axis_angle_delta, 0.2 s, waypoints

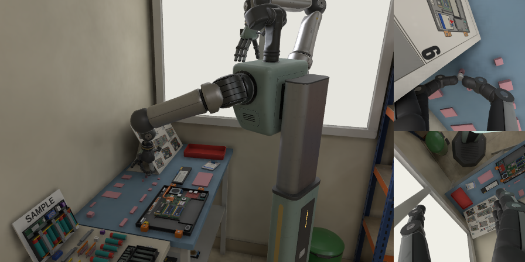R 293 -180 603, 0 0 -100, 0 100 0, 126, tips 0 -75 145, 23 74 147, 0 74 147, -23 74 147. L 582 265 25, 16 0 -99, -99 0 -16, 5, tips 0 13 130, 23 -91 138, 0 -10 131, -23 -91 138. Base. Camera -660 1139 790, 66 -67 -34, -71 -71 0

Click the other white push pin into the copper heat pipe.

right position: 0.0 0.0 0.0
left position: -0.1 0.0 1.6; gripper: 0.0; thumb: 0.0 -1.6 -1.0; index: 0.0 0.7 0.4; middle: 0.0 2.4 -1.8; ring: 0.0 0.5 0.3
base: 0.0 0.0 0.0
